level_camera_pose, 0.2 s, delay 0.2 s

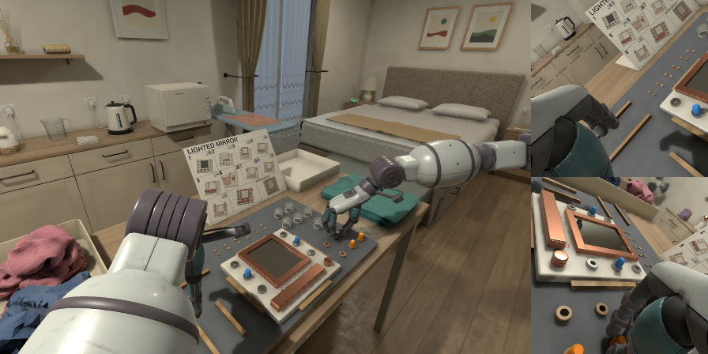R 254 553 723, -6 100 0, -100 -6 -4, 8, tips 21 42 153, 34 69 155, 9 70 155. L -146 428 395, 0 100 0, 40 0 -92, 119, tips 21 12 152, 30 -128 154, 6 -128 154. Base. Camera 599, 1 44 90, 100 -2 0
R564638431494600500400494496008t500500500i500500500m500500500 L463607349500600500540500408119t500500500i500500500m500500500 B500500500

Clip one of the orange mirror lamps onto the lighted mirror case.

R562634430494600500400494496000t501516496i499493497m499492496 Lt501500500
